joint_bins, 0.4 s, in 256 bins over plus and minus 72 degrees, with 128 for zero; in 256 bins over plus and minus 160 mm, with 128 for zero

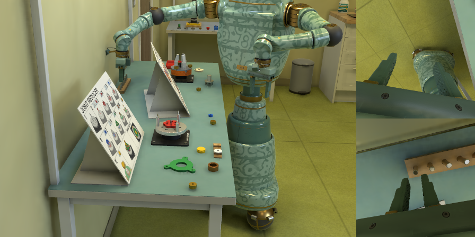R joints 78 62 -89 66 -120 86 -141, 497 -525 900, 1 -5 -100, -86 -52 2, 21. L joints 87 48 -92 103 113 -99 76, 467 236 965, 0 0 -100, -17 -99 0, 66. Torso joints 368. Base. Camera 2109 893 1538, -78 -51 -37, -55 83 2

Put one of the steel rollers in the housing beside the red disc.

121 123 129 118 132 120 125 49 128 128 128 128 128 128 128 152 128 128 128 128
